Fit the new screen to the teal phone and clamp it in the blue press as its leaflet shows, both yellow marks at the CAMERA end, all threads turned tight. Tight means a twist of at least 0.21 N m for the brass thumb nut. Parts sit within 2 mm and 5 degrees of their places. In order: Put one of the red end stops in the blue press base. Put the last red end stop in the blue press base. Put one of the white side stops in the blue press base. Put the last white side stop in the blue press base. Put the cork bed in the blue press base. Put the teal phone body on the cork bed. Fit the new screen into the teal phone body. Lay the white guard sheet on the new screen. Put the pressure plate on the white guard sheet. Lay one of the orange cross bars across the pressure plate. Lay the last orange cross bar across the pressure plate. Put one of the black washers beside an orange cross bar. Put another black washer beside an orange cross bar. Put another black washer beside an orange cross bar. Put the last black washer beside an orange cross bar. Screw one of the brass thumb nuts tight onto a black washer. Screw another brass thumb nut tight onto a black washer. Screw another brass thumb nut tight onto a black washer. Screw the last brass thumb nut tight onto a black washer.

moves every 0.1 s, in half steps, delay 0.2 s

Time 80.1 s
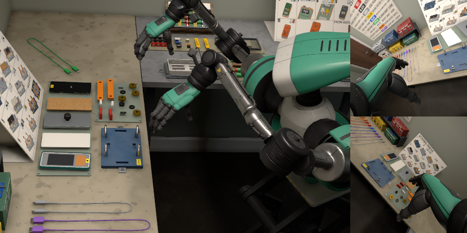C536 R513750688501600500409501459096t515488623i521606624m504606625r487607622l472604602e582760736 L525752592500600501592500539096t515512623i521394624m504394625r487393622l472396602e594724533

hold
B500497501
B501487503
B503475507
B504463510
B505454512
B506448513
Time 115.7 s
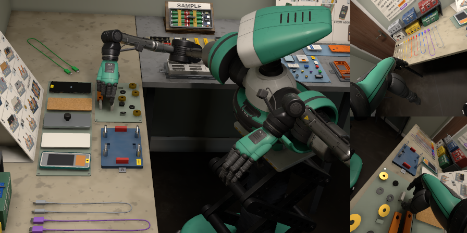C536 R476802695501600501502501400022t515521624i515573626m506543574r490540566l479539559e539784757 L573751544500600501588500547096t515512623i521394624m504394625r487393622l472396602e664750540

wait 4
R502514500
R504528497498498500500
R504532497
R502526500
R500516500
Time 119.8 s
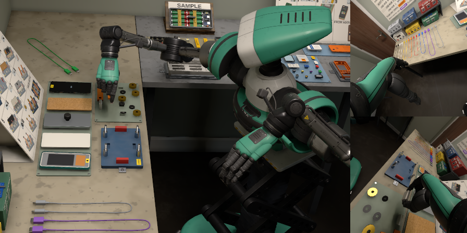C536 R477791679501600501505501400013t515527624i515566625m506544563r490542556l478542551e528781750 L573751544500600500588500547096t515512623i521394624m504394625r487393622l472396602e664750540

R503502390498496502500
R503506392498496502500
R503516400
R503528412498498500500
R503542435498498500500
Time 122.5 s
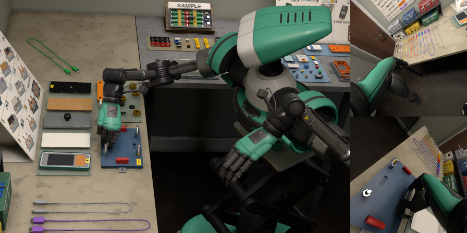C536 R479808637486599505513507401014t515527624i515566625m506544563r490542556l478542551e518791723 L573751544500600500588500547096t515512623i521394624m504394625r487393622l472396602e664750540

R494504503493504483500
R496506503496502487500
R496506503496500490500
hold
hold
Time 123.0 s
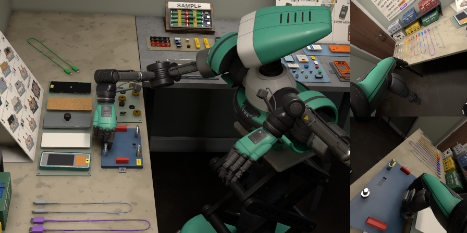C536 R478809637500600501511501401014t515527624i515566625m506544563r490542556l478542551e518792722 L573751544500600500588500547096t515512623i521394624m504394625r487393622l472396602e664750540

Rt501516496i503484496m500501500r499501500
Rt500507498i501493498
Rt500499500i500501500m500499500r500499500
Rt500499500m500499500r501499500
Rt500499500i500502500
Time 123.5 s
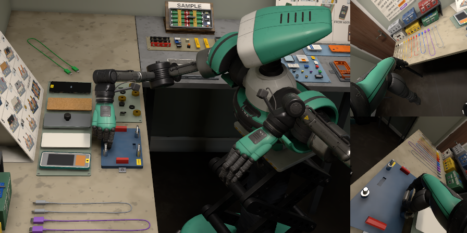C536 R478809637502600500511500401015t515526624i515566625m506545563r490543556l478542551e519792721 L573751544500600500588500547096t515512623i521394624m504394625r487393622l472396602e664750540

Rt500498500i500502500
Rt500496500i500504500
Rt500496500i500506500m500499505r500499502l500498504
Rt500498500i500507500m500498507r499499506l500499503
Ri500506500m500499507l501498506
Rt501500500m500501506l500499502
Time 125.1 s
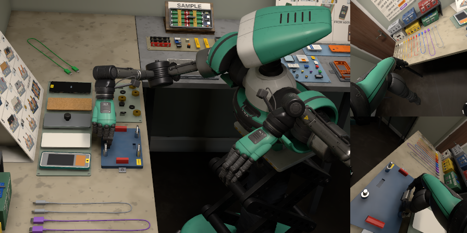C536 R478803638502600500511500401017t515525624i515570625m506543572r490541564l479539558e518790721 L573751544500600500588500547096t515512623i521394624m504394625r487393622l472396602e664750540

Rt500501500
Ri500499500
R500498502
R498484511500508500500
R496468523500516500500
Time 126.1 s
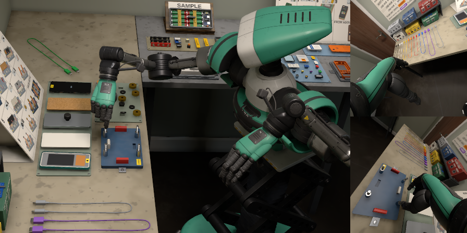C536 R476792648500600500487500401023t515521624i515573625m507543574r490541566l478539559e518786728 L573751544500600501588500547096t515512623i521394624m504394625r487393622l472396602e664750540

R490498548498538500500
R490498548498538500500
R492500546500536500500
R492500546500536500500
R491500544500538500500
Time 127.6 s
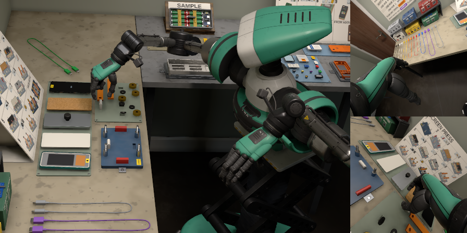C536 R468792684498600499409498459023t515521624i515573625m507543574r490541566l478539559e536776759 L573751544500600501588500547096t515512623i521394624m504394625r487393622l472396602e664750540

R491528544500536500500
R494536538502532500500
R498536523502524500500
R500530510502516500500
R501518504500508502500
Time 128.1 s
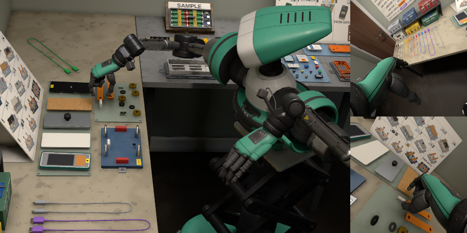C536 R466799695497600500401497488023t515521624i515573625m507543574r490541566l478539559e541780761 L573751544500600501588500547096t515512623i521394624m504394625r487393622l472396602e664750540

hold
R500500500
hold
hold
hold
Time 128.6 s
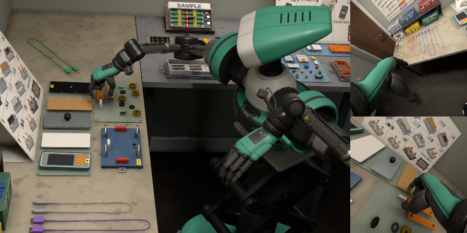C536 R466802696496600500400496494023t515521624i515573625m507543574r490541566l478539559e542782761 L573751544500600500588500547096t515512623i521394624m504394625r487393622l472396602e664750540

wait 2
R500516500502500498500t500505500i500494500
R502530498
R502534498t500505500i500494500
R502528498t500504500i500495500
R500514500t500504500i500496500
Rt500503499i500495499
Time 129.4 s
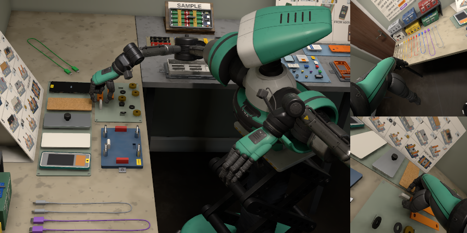C536 R466807695497600501400497494015t515525624i515568626m507543574r490541566l478539559e543783761 L573751544500600501588500547096t515512623i521394624m504394625r487393622l472396602e664750540

R500500500t501510497i502489497m500500498r500500498l500500498
Rt500501500i500498500m499500500r500499500l501500500
Rt500503500i500497500m500500498r500500499l501500499
Rt500499502i500501502m500500501r500500501l500500501
Rt500502501i500497501l500500501
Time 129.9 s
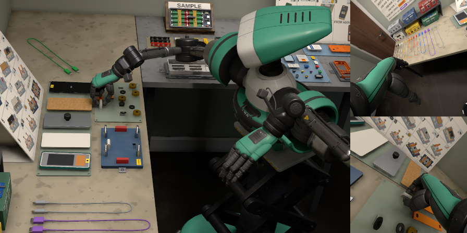C536 R466809695497600501400497494002t515533623i516558624m506543573r490540565l479539558e543784761 L573751544500600500588500547096t515512623i521394624m504394625r487393622l472396602e664750540

Rt500503500i500496500r500500501
Rt500505500i501494500
Rt500505500i501494500
Rt500504499i501495498
Rt500507497i501492496m500500497r500500497l500500498
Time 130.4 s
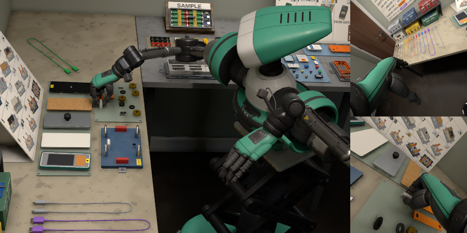C536 R466809695497600501400497494001t515534624i516557626m506543574r490540566l479539559e543784761 L573751544500600500588500547096t515512623i521394624m504394625r487393622l472396602e664750540

Rt501507497l501500497
Rt501510497i501491497m500500497r500500497
Ri501491498m500500497r500500497l501501497
Rm500500497r500500497
hold
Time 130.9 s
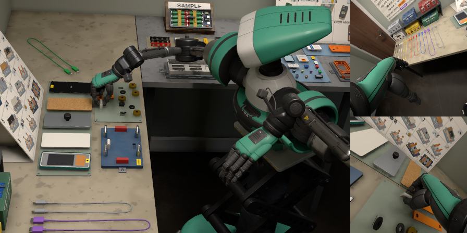C536 R466809695497600501400497494000t515535624i516555625m506543571r490540563l479539557e543784761 L573751544500600500588500547096t515512623i521394624m504394625r487393622l472396602e664750540

R500494500t501509498m500500497r500501497l500500498
R500472500
R502446498
R512426478m500501498r499501499l500501499
R527422455
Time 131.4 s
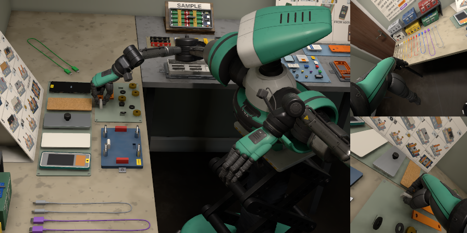C536 R466807695497600501400497494000t515535625i516555626m506544567r490541559l479540553e543783761 L573751544500600500588500547096t515512623i521394624m504394625r487393622l472396602e664750540

R541438430
R550462414
R556482403
R557492399
R559496396e444532412
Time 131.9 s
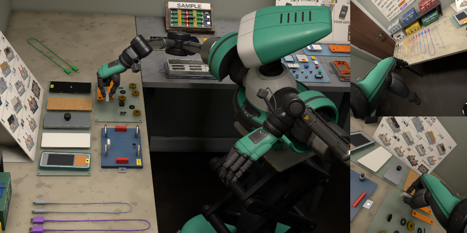C536 R472792685497600501400497494000t515535625i516556626m506545565r490542558l478541553e532776756 L573751544500600500588500547096t515512623i521394624m504394625r487393622l472396602e664750540

R559496398e445502420
R560500400e448484424
R558506405e454480423
R554520413e463484429
R546534425e474486444
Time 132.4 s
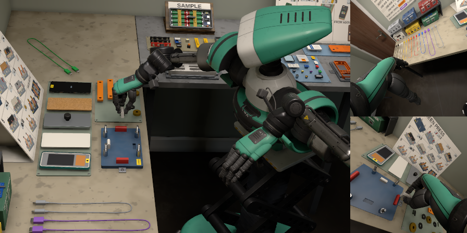C536 R489790657497600501400497495000t515535625i516556626m506545565r490542558l478541553e518781734 L573751544500600500588500547096t515512623i521394624m504394625r487393622l472396602e664750540

R531548448e484488468
R519550468498498500500e494494487
R510546486e502506500
R505534495e505510503
R502518498
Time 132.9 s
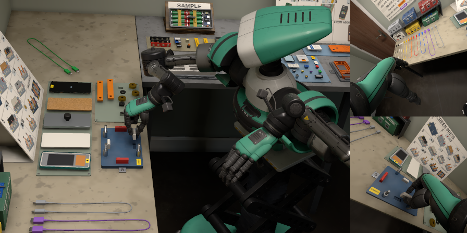C536 R499800640497600501400497494000t515535625i516556626m506545565r490542558l478541553e512778721 L573752543500600501588500547096t515512623i521394624m504394625r487393622l472396602e664750540

hold
R500500500
hold
hold
hold
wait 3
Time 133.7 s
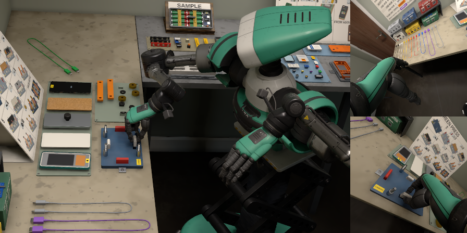C536 R499804639497600501400497494000t515535625i516556626m506545565r490542558l478541553e513779722 L573751544500600501588500547096t515512623i521394624m504394625r487393622l472396602e664751540

R498502502497500492500
R496506503491498481500
R494510503490498477500
R494508503493500483500
R496506501496500490500
R500506500
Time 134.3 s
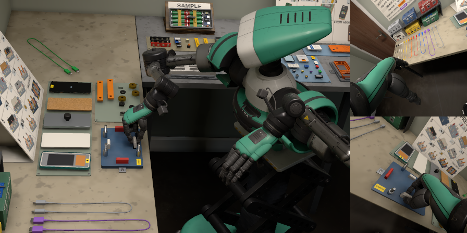C536 R499806640508600495401508493000t515535625i516556626m506545565r490542558l478541553e514780725 L573751544500600500588500547096t515512623i521394624m504394625r487393622l472396602e664751540

R500506500
R496504503
R497502505501502504500
R500502502504504511500
R506504499505504517500
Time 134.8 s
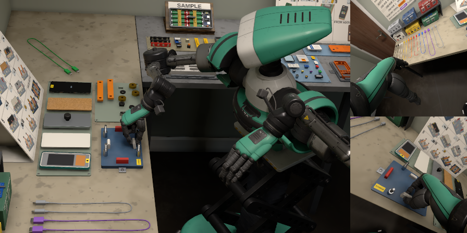C536 R498807640511599494401511493000t515535625i516556626m506545565r490542558l478541553e514780726 L573751544500600501588500547096t515512623i521394624m504394625r487393622l472396602e664751540

R508504497507504519500
R508504497505504515500
R506504497504502511500
R504504499503500508500
hold
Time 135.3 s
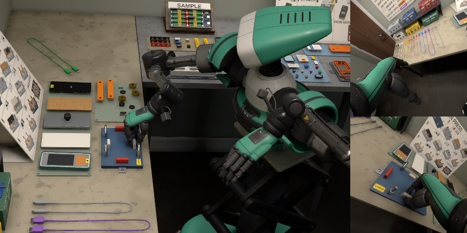C536 R499808640497600499400497497000t515535625i516555626m506545565r490542558l478541553e514781723 L573751543500600501588500547096t515512623i521394624m504394625r487393622l472396602e664751540

hold
Rt502507498i501493497r500501499
Rt500502499i500498499r500500499
Rt500499500i500501500r500499500
Rt500499500i500501500r500500501
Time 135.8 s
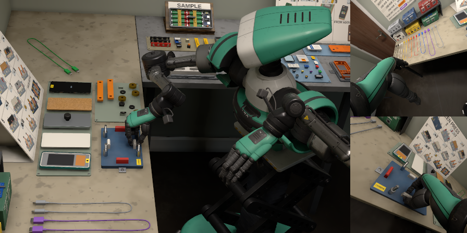C536 R499809640495600500400495496000t515535625i516556626m506545565r490542558l478541553e514781722 L573751544500600500588500547096t515512623i521394624m504394625r487393622l472396602e663751540

Rt500498500i500502500
Rt500497500i500502500
Rt500494500i499507500m500500501r500500501l500500501
Rt500492500m500500502r500500502l500500503
Rm500497505
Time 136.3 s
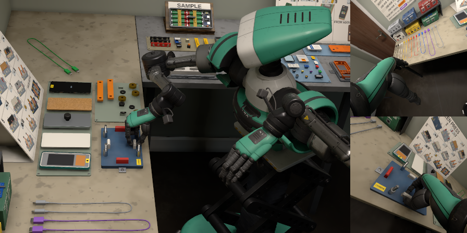C536 R499809640495600500400495497004t515532625i516558626m506545565r490542558l478541553e514781722 L573751544500600501588500547096t515512623i521394624m504394625r487393622l472396602e664751540

Ri500502499m500498505r500500502l500500503
Ri500500499m500499504r500500502l501498503
Rm500500502l501498503
Rt500499500m500500502r500500502l501499503
Rm500500502r500500502l500500502
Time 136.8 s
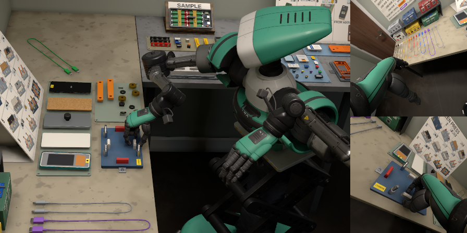C536 R499809640495600500400495497012t515526624i515564625m507542571r490542561l478540557e514781722 L573751544500600501588500547096t515512623i521394624m504394625r487393622l472396602e664751540

Rr500500502
Rt500500499m500501501
Rt500501500m500501501r500499501
R502500498r500499501
Rt500503500
Rt500503500r500499501
Rt500503500
hold
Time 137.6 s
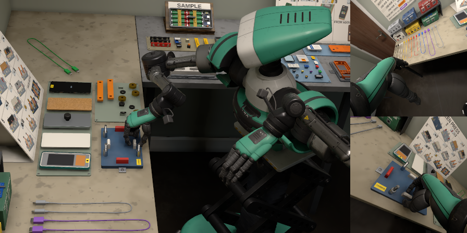C536 R500809639495600500400495497011t515528624i515564625m507543574r490541565l478539560e514782722 L573751544500600500588500547096t515512623i521394624m504394625r487393622l472396602e664751540

hold
R500474500t500493500i500507500
R497448505500504500500t500485500i500513500e489476494
R477430518500514500500t500482500i500517500e484450499
R455432534500528500500t500482500i500517500e484432511
R438450549500536500500t500483500i500517500e492436524
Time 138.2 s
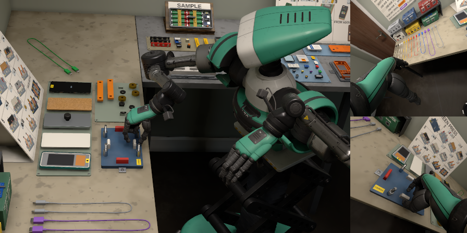C536 R499804640495600500400495497018t515523624i515570625m507543574r490540566l479539560e513780721 L573751544500600500588500547096t515512623i521394624m504394625r487393622l472396602e664751540

R430472555500540500500t500485500i500515500e499452529
R429488557500540498500e503466528
R432496554500540498500e502472522
R434498552500540500500e501472516
R438498549500540500500e500472510
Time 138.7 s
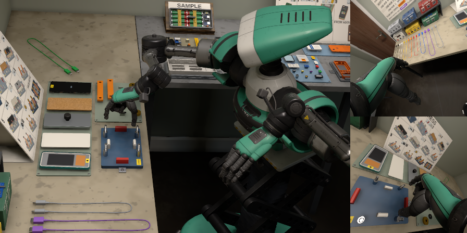C536 R484793651496600501404496527056t515498624i515596625m507543574r490540566l479539560e511766726 L573751544500600500588500547096t515512623i521394624m504394625r487393622l472396602e664750540

R438498549500540500500e501472508
R439500547500538500500e501474504
R441498547500538500500e498476498
R441500547500540500500e497480494
R441498547500540500500e496480490
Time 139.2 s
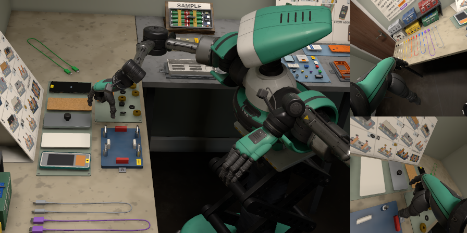C536 R468793664497600502419497559058t515497624i515596625m507543574r490540566l479539560e511759729 L573751544500600500588500547096t515512623i521394624m504394625r487393622l472396602e664750540

R439496547500540502500e496480487
R440498549500540502500e493486481
R438498551500538500500e492490479
R436500552500538500500e491494473
R432504554500538502500e490496467
